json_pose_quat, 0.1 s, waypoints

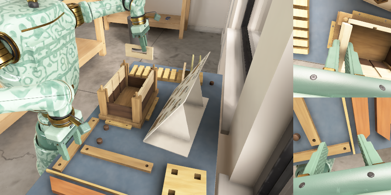R 421 -362 155, 0 -1 -100, -1 -100 1, 56. L 476 205 262, 21 1 -98, -1 -100 -1, 11. Base. Camera 774 -705 682, -24 76 -60, 95 30 0
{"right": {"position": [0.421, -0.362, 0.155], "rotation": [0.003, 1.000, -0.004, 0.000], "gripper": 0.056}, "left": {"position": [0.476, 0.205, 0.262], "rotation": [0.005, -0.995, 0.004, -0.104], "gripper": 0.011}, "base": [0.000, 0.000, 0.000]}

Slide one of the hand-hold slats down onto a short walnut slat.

{"right": {"rotation": [-0.001, 1.000, -0.004, -0.002]}, "left": {"position": [0.474, 0.201, 0.247], "rotation": [0.003, -0.995, 0.004, -0.103], "gripper": 0.000}}
